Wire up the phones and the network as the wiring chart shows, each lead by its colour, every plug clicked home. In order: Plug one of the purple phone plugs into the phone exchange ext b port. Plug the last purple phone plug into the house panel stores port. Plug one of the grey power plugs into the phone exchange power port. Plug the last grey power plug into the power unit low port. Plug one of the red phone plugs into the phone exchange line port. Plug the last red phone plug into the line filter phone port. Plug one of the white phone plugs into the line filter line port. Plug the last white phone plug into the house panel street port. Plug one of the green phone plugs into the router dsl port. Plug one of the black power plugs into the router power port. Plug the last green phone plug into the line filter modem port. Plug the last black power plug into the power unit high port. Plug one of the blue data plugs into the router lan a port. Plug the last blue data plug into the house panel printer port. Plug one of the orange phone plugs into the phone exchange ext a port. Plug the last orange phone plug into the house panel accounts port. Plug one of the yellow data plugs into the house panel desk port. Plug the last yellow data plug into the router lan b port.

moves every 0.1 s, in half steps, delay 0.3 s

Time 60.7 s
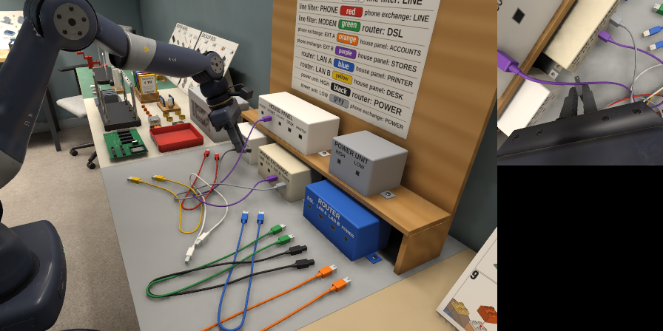C528 R496596461537593494481501402013e419512410

R520438454500490500500
R536464427500482500500
R545484411501478498500
R549494404501478498500
R552500403501478498500
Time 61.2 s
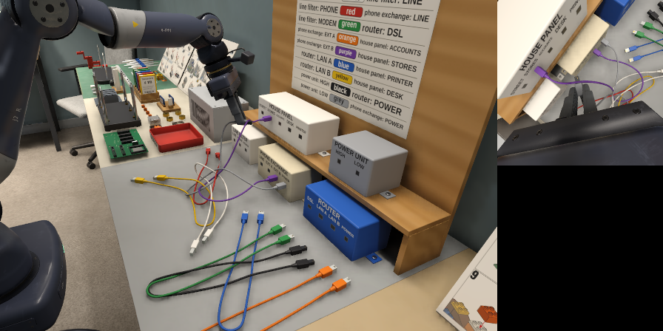C528 R498575454537593496487501401013e415505401

R552500403499476498500
R550500402499476498500
R550500402499478498500
R551502400499476498500
R550502402501476498500
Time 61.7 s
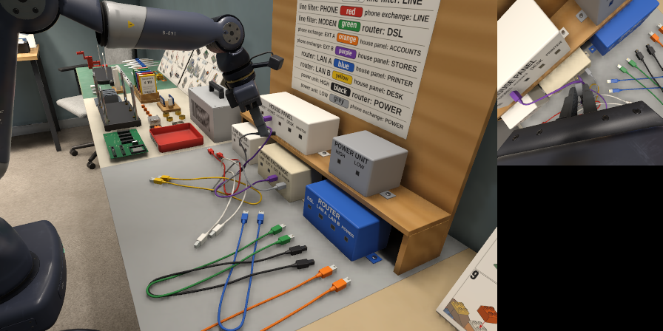C528 R512575429538592505510501401013e418502388

R542502416500480500500
R536502427498482499500
R529498444499486498500
R524496455501488498500
R520496460500490500500
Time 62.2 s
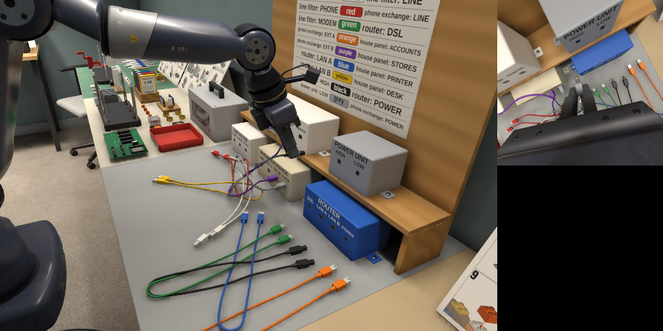C528 R524575407537592512529501404013e423504380

R520496462500490500500
R525500466500490500500
R529506473500492500500
R533512489
R533516501501498498500
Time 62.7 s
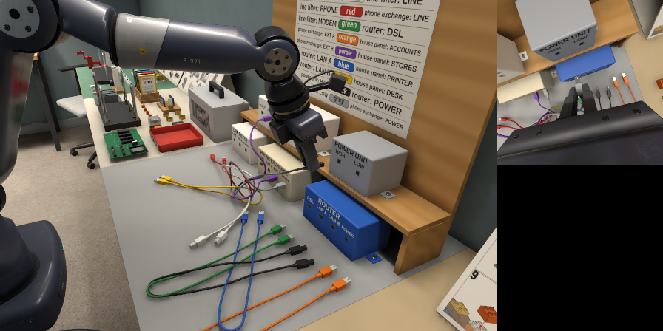C528 R532575394536592517540501408013e429506375

R531516509
R524514511
R512508508
hold
hold
